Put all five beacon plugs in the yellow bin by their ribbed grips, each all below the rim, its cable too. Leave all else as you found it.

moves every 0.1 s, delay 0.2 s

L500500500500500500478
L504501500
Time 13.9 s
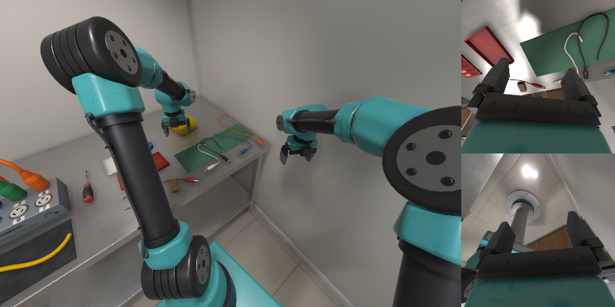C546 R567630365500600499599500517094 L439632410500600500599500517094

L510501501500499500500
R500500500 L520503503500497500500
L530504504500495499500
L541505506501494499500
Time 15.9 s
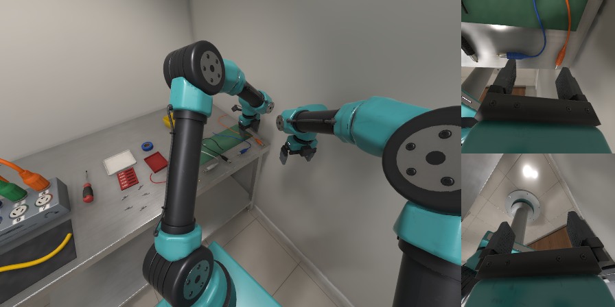C546 R568630365500600499599500517094 L529644423505600503582494557072

L507511501
L503505501
hold
hold
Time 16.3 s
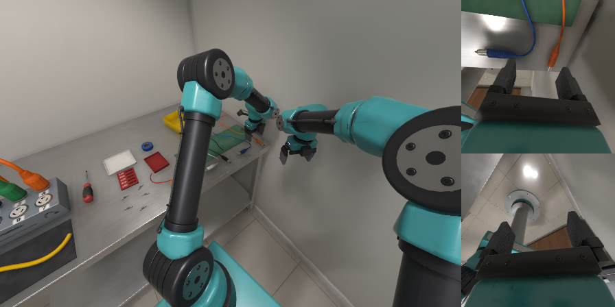C546 R568630365500600499599500517094 L534649424505600504580493559072

hold
hold
L499501500
hold
L499500500
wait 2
L501500501
L504502502
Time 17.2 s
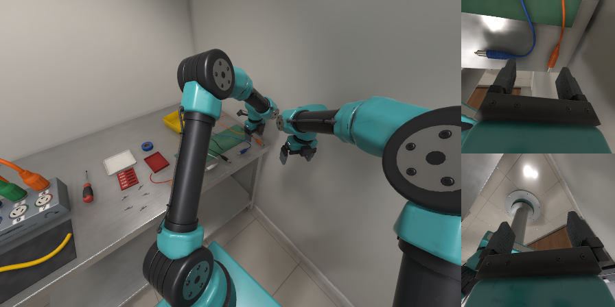C546 R568630365500600499599500517094 L533649424506600504581493559072

L507506503
L509512504499500500500
L509517504
L506519503
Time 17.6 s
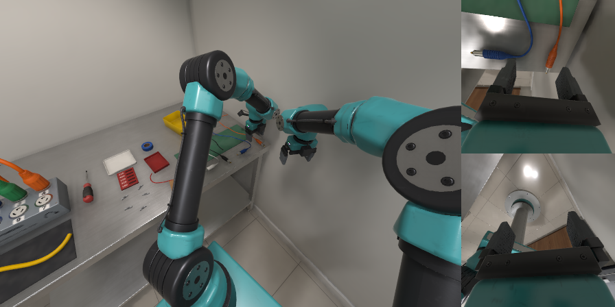C546 R568630365500600499599500517094 L536651425506600504581493559072

L504520502
L502519501
L501517501
L501511501
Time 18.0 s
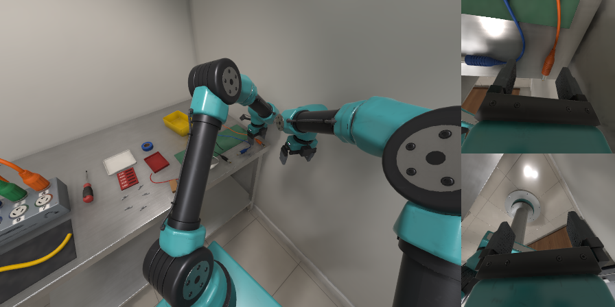C546 R567630365500600499599500517094 L538660426505600503580494559072

L501507500500500500460
L500504500500500500460
L500503500500500500460
L500503500500500500460
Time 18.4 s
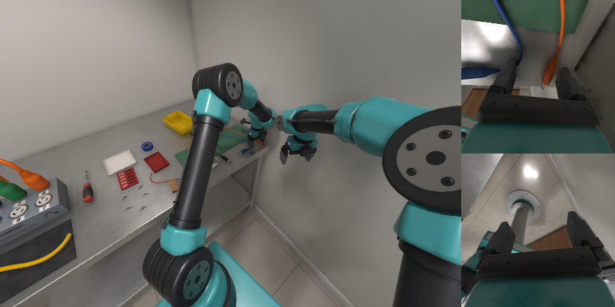C546 R568629365500600499599500517094 L538663426505600503580494559065

L501503500500500499460
L501502500501500499460
L501502500501500499466
hold
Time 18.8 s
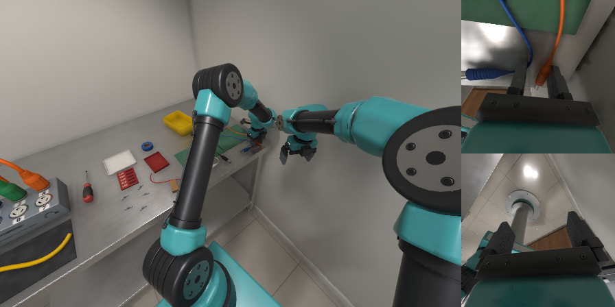C546 R568630365500600499599500517094 L538664426505600503580494559029

L500502500500500500500
hold
hold
L500499501
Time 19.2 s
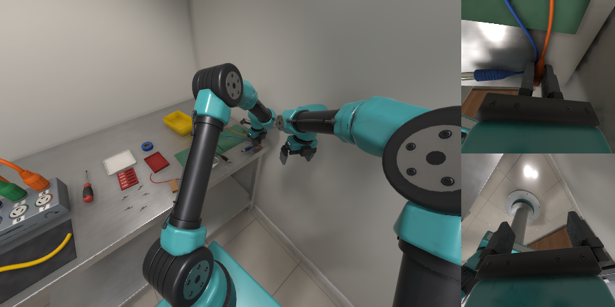C546 R568630365500600499599500517094 L538664426505600504581494559017

L500495501
L498489500500501500500
L497482500500503500500
L495477500500504500500
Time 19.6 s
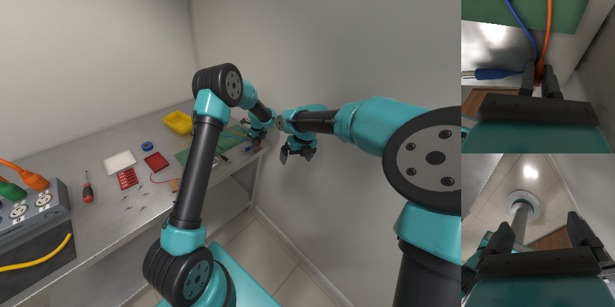C546 R567630365500600499599500517094 L538662426505600504581493559017

L493471501500504500500
L491465501499505501500
L489461501499506501500
L486457502499507501500
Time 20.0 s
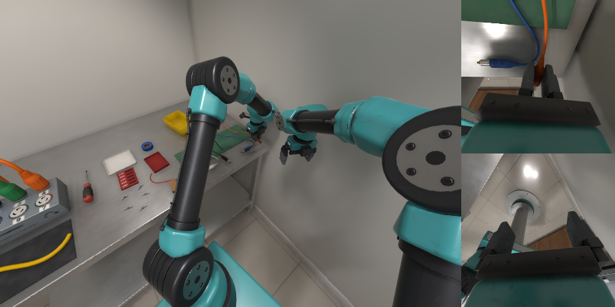C546 R568630365500600499599500517094 L536651427506600503584493554017

L483456503499508501500
L481455503499509501500
L479456503499509501500
L477458503499509501500
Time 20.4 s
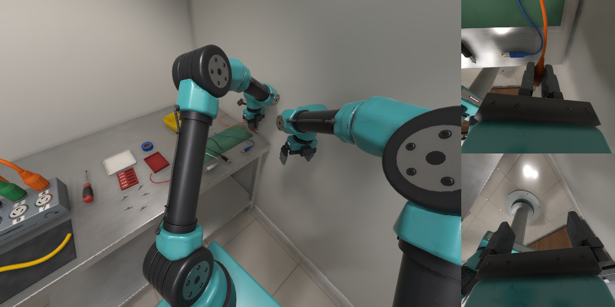C546 R568630365500600499599500517094 L529632427505600502590495544017

L475458504499509501500
L475459505499508501500
L473460505499509501500
L472462504499509501500
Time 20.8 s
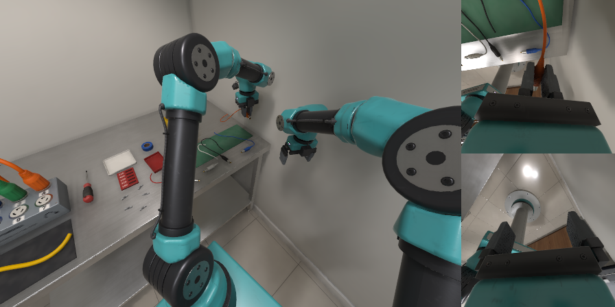C546 R568630365500600499599500517094 L519613429504600500595497531017

L470462505499508501500
L468464506499508501500
L467465507499509501500
L465466507499509501500
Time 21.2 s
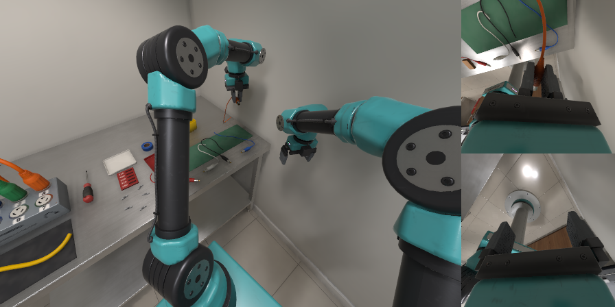C546 R568630365500600499599500517094 L506596431503600498598498518017

L465469507499509501500
L462470507499509501500
L461472507499509501500
L459475507499509500500
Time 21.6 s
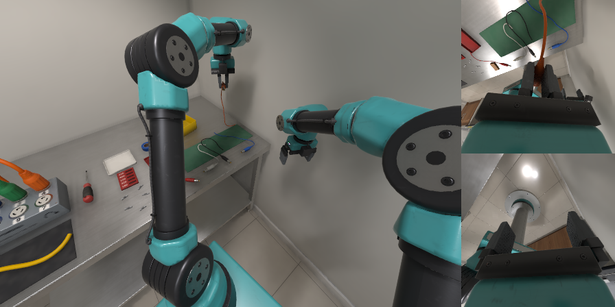C546 R568630365500600499599500517094 L490581434501600496600499504017

L459477508499509500500
L457479508499509501500
L457482508499509501500
L455486508500508501500
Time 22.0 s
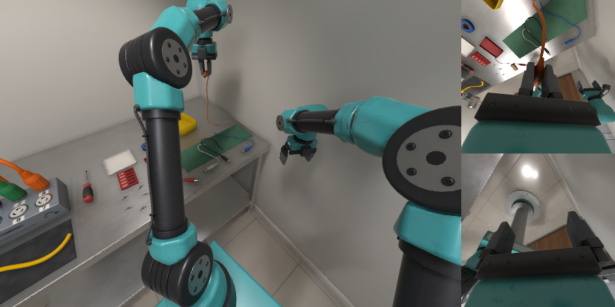C546 R568630365500600499599500517094 L472570437501600495599499490017

L453488508501508501500
L453490508501509502500
L453493508502509503500
L452496507503509503500
